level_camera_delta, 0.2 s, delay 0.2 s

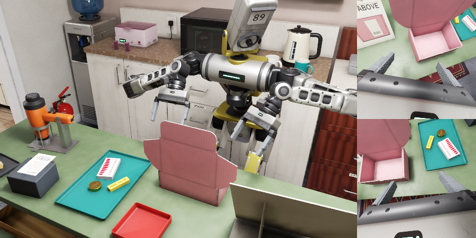R -51 608 1048, -24 75 -61, -93 0 37, 110. L 217 610 887, -54 76 -36, -56 0 83, 110. Base. Camera 770, -1 50 87, 100 2 0

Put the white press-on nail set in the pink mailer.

R500500501500500500500 L500500500500500500500 B506501556
